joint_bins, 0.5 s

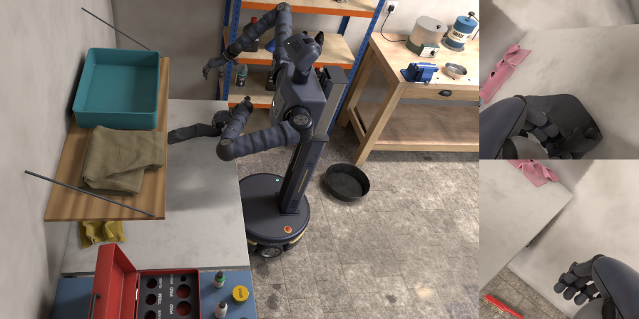R joints 14 120 -48 127 52 -10 55, 395 -441 895, 9 1 -100, 99 10 9, 55, tips 15 12 124, 21 82 125, 4 82 125, -13 82 122, -27 84 109. L joints 77 14 -98 129 32 -90 91, 372 -65 859, 6 -3 -100, -90 42 -7, 0, tips 16 -42 122, 20 -58 125, 4 -57 124, -13 -53 122, -27 -55 110. Torso joints 630. Base. Camera 598 1382 2204, -17 -66 -73, -99 10 13

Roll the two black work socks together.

128 128 128 128 128 128 128 146 128 128 128 128 128 128 128 128 128 128 128 128 128 128 128 137 118 154 82 201 134 88 0 128 128 128 128 128 128 128 128 128 128 128 128 128 128 128 128 128 128 128
